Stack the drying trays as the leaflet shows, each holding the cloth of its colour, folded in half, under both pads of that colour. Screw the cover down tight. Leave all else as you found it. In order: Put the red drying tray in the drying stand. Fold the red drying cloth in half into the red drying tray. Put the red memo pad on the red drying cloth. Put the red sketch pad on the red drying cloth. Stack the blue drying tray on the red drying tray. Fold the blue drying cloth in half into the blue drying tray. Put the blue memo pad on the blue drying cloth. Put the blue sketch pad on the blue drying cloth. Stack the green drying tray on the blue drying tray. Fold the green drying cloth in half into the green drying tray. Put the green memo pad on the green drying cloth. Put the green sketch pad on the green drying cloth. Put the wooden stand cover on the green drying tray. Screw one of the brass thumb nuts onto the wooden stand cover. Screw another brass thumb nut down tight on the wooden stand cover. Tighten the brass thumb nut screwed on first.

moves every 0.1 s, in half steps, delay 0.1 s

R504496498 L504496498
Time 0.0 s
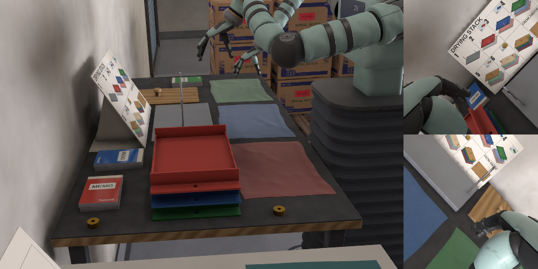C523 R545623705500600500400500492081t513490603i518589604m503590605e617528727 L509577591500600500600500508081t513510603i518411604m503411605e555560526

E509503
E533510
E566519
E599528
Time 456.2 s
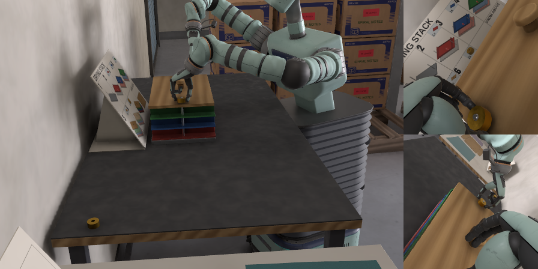C523 R490598667500600499486499401045t513511605i517568605m503568605e507552762 L479615601500600500596500473016t512480604i513440605m505463559e569586568

Lt501486497i501515497
Lt498487497i502514497
hold
Lt498487497i504514496
Lt498487497
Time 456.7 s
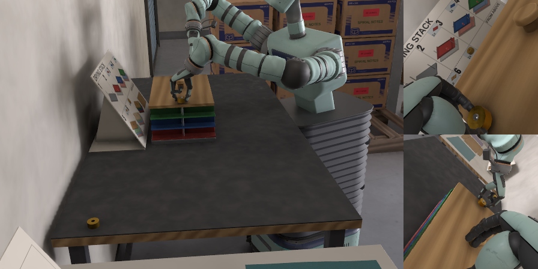C523 R490598667500600499486499401045t513511605i517568605m503568605e507552762 L479615601500600500596500473012t510477604i513442605m505463559e569586568

Lt498486497i504515496
Lt498485497i503515496
Lt499485498i502516496
Lt501485498i501516496
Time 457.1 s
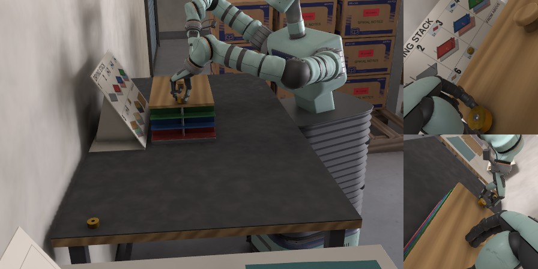C523 R490598667500600499486499401045t513511605i517568605m503568605e507552762 L479615601500600500596500473009t503474603i520443605m505463559e569586568

Lt503486498i499516496
Lt497501500i503503499
Lt496505501i504500500
hold
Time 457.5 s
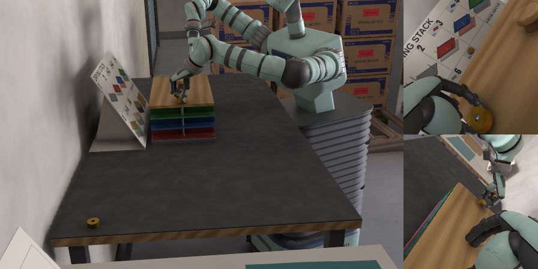C523 R490598667500600499486499401045t513511605i517568605m503568605e507552762 L479615601500600500596500473004t498471603i527446605m505463559e569586568

Lt501506500i498497499
Lt508507500i491494500
L502498500t514508500i487494500
Lt513506500i487496500
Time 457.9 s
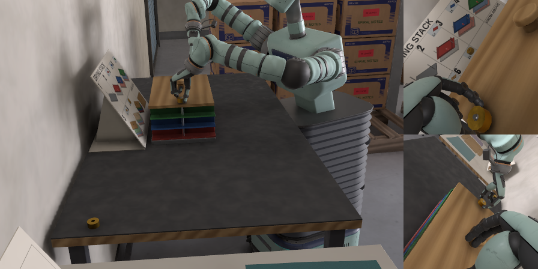C523 R490598667500600499486499401045t513511605i517568605m503568605e507552762 L479615601500600500596500473014t502478604i523441605m505463559e569586568

Lt509499499i492502499
Lt504491498i497510498
Lt502485497i501515497
Lt498487497i502514497
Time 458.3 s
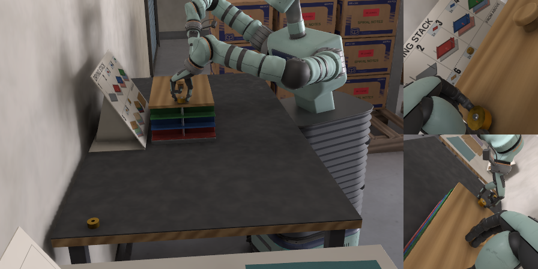C523 R490598667500600499486499401045t513511605i517568605m503568605e507552762 L479615601500600500596500473014t512479604i512442605m505463559e569586568

hold
Lt498487497i503514496
Lt498487497i504514496
Lt498486497i504514496
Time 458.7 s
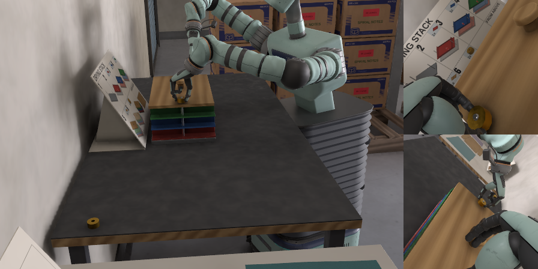C523 R490598667500600499486499401045t513511605i517568605m503568605e507552762 L479615601500600500596500473012t509477603i514443605m505463559e569586568

Li504515496
Lt500485498i503516496
Lt501485498i502516496
Lt502486498i499516496
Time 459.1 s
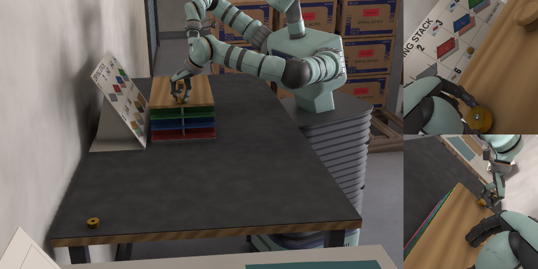C523 R490598667500600499486499401045t513511605i517568605m503568605e507552762 L479615601500600500596500473007t502473603i522444605m505463559e569586568

Lt497500501i502504500
Lt496503501i503502500
Lt496505500i504500499
Lt500505500i501498499
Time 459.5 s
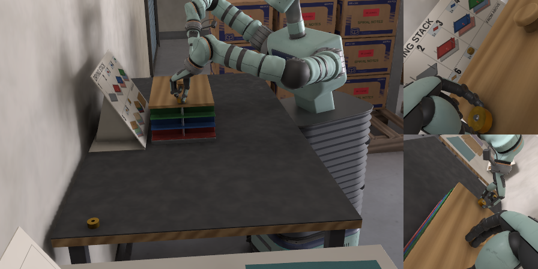C523 R490598667500600499486499401045t513511605i517568605m503568605e507552762 L479615601500600500596500473006t497473604i527445606m505463559e569586568

Lt506507500i495495499
Lt512508500i488494500
Lt514506500i486495500
Lt510502500i490500500
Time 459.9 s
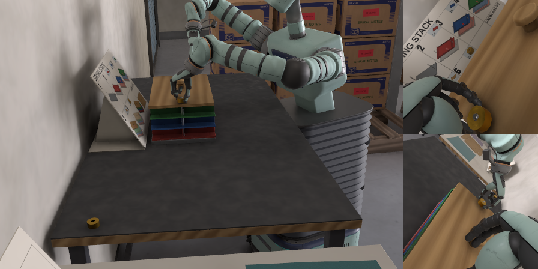C523 R490598667500600499486499401045t513511605i517568605m503568605e507552762 L479615601500600500596500473016t505480604i520440605m505463559e569586568

Lt505494499i495507499
Lt503487498i500513498
Lt502485497i501515497
Lt499487497i502514497
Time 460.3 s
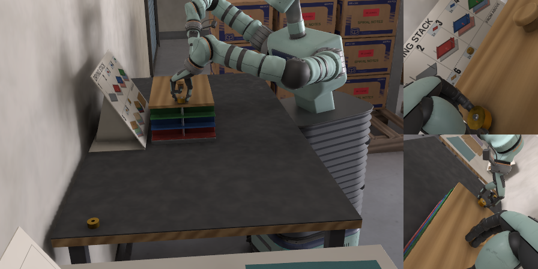C523 R490598667500600499486499401045t513511605i517568605m503568605e507552762 L479615601500600500596500473013t512478604i513442605m505463559e569586568

hold
Lt499488497
Lt499488497i503514496
Lt499487497
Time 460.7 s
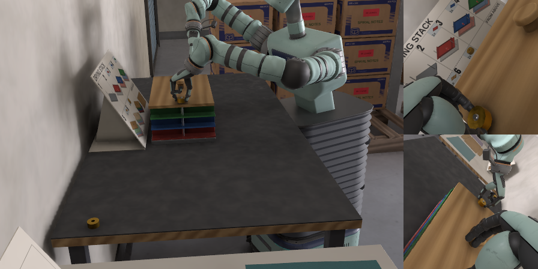C523 R490598667500600499486499401045t513511605i517568605m503568605e507552762 L479615601500600500596500473012t510477604i513442605m505463559e569586568

Lt499487497i504514496
Lt499487497
hold
hold
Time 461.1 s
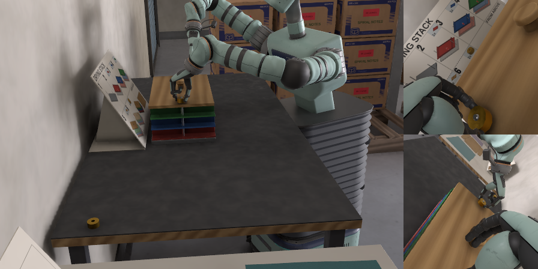C523 R490598667500600499486499401045t513511605i517568605m503568605e507552762 L479615601500600500596500473010t506476604i518443605m505463559e569586568

Lt500503500i501499499
Lt499506500i502497499
Lt500506501i501497500
Lt503504500i499498500
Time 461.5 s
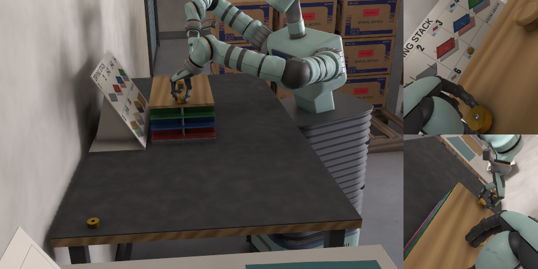C523 R490598667500600499486499401045t513511605i517568605m503568605e507552762 L479615601500600500596500473016t505480604i519440605m505463559e569586568

Lt505503500i495498500
Lt507502500i494499500
Lt506500500i495500500
Lt504495499i498505499
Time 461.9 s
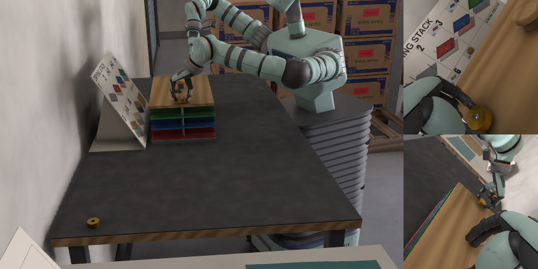C523 R490598667500600499486499401045t513511605i517568605m503568605e507552762 L479615601500600500596500473020t512483604i514438605m505463559e569586568

Lt502489498i500511498
Lt501485497i501515497
Lt498487497i502514497
hold
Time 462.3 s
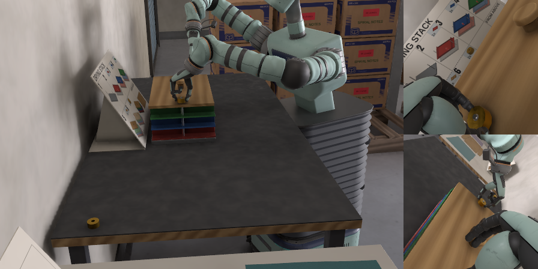C523 R490598667500600499486499401045t513511605i517568605m503568605e507552762 L479615601500600500596500473013t513478603i513442605m505463559e569586568

hold
hold
Lt499488497
hold
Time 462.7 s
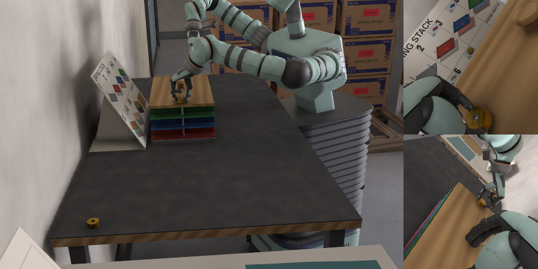C523 R490598667500600499486499401045t513511605i517568605m503568605e507552762 L479615601500600500596500473012t511477604i513442605m505463559e569586568

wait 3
Lt502489497i501512497
Lt501497499i501505499
Lt500504500i500498500
Lt499505500i500496500
Lt500504500
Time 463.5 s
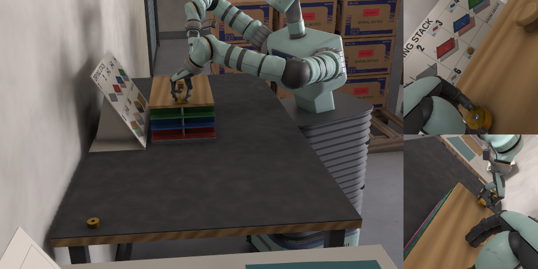C523 R490598667500600499486499401045t513511605i517568605m503568605e507552762 L479615601500600500596500473015t512480604i514441605m505463559e569586568

hold
Lt501501500i499499500
hold
Lm500500501
Lt501501501m500501503
hold
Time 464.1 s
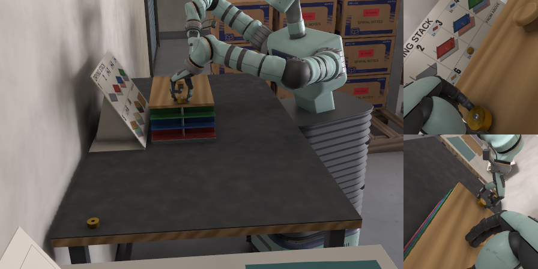C523 R490598667500600499486499401045t513511605i517568605m503568605e507552762 L479615601500600500596500473020t512483604i513438605m505463560e569586568

Lt500499501i500502501
Lt500495500i500504500
Lt500495500i500505500
Lt500495500i500506500
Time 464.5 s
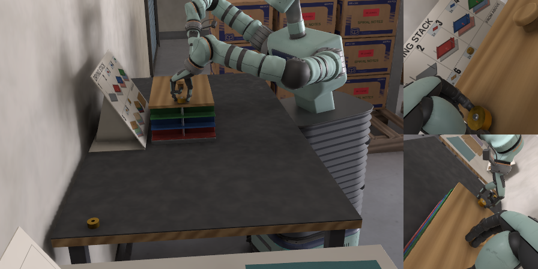C523 R490598667500600499486499401045t513511605i517568605m503568605e507552762 L479615601500600500596500473015t513480605i513440605m505464562e569586568

Lt500496500i500501500
Lt500499499i500503499
Lt500494498i501508498m500500499
Lt501489497i502513497m500500497
Lt501487497i502515496
Lm500500497
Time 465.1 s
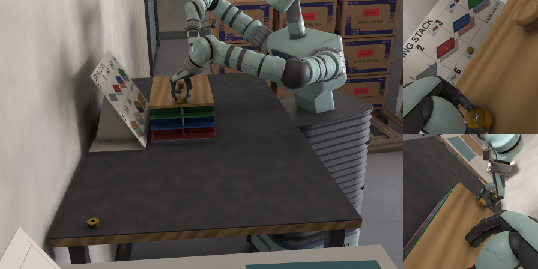C523 R490598667500600499486499401045t513511605i517568605m503568605e507552762 L479615601500600500596500473012t513478604i513442605m505464560e569586568

Lm500500497
hold
Lm500500497
hold
hold
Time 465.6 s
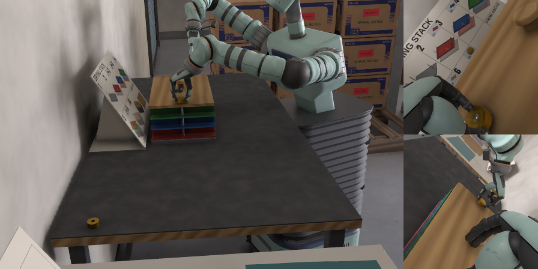C523 R490598667500600499486499401045t513511605i517568605m503568605e507552762 L479615601500600500596500473012t512478604i512442605m506464555e569586568

Lm500500498
hold
hold
Lm500499499
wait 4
Lt501493498i501507498m500500501
Lt500504500i500496500m500500502
Lt500505500i500495500
Lt501504500m500500502
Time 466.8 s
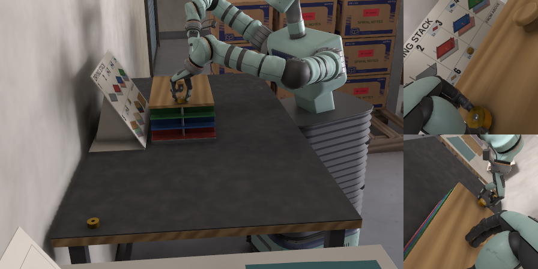C523 R490598667500600499486499401045t513511605i517568605m503568605e507552762 L479615601500600500596500473015t512479604i512440605m506463554e569586568

Li499498500m500500502
hold
Lt501499500i499502500m500500502
Lt501493499i501507499
Lt501486498i502514498
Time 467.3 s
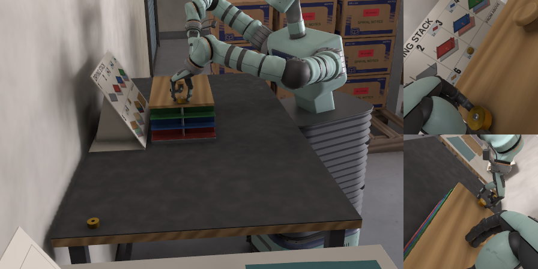C523 R490598667500600499486499401045t513511605i517568605m503568605e507552762 L479615601500600500596500473018t514481604i512438605m505463557e569586568

Lt501482496i503517496
Lt497485496i503516496m500500501
Li503516496
Lt496485496
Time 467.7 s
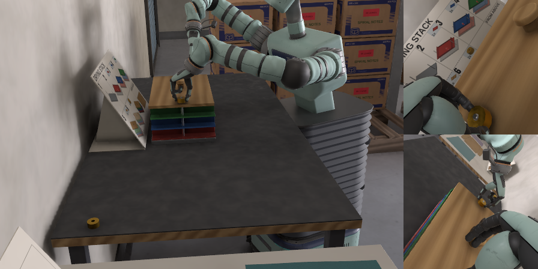C523 R490598667500600499486499401045t513511605i517568605m503568605e507552762 L479615601500600500596500473012t513477604i513442605m506463558e569586568

Lt497484496i503517495
Lt497483496i503517495
Lt498482496i504518495
Lt499481497
